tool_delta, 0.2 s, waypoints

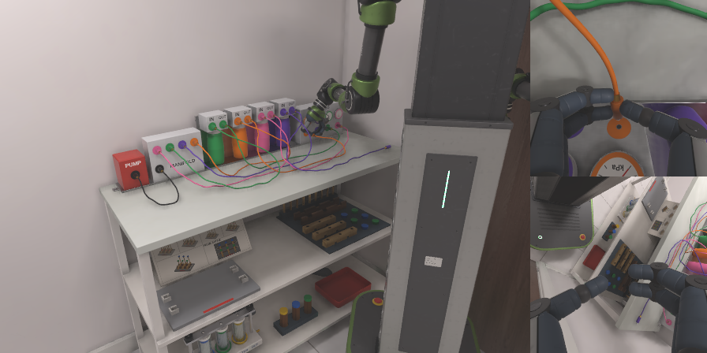R 675 441 1224, -64 77 7, -76 -64 12, 22, tips 0 -20 129, 12 19 131, -12 19 130. L 202 538 1682, -9 98 20, -90 0 -44, 5, tips 0 10 126, 12 -13 130, -12 -13 131. Base. Camera 591, -1 40 92, 100 4 0

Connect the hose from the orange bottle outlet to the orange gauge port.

R500499500500500500499t500500500i500501500m500501500 L480502504500500500495t500488493i500511493m500512492 B500500500
